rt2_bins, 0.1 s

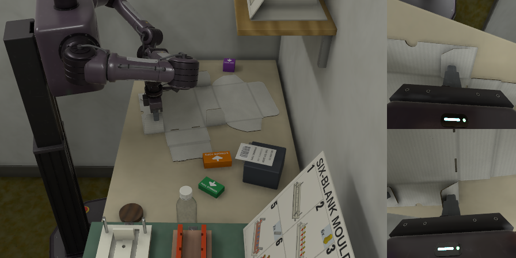R 307 1 68, 1 7 -100, -6 -100 -7, 0. L 321 222 23, 1 0 -100, 6 100 0, 0. Base. Camera 130 -1416 1174, 17 75 -64, 97 -24 -2

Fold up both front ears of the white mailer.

0 128 115 129 128 128 128 255 129 132 141 123 129 128 255 128 128 128
